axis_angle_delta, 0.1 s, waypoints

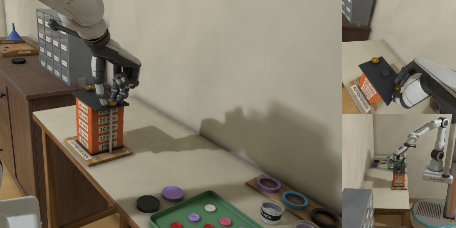R 403 372 996, -1 0 -100, 82 57 0, 27, tips 21 42 177, 33 90 178, 9 91 178, -14 57 94, -30 56 85. Base. Camera 179 -520 1331, 40 84 -38, 92 -39 9

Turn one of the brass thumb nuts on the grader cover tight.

position: 0.0 0.0 0.0; rotation: -0.15 -0.53 -0.83 0.2; gripper: 1.9; thumb: 0.0 0.1 0.0; index: 0.0 -0.5 0.0; middle: 0.0 -0.5 0.0; ring: 0.0 0.0 0.0; little: 0.0 0.0 0.0
base: 0.0 0.0 0.0
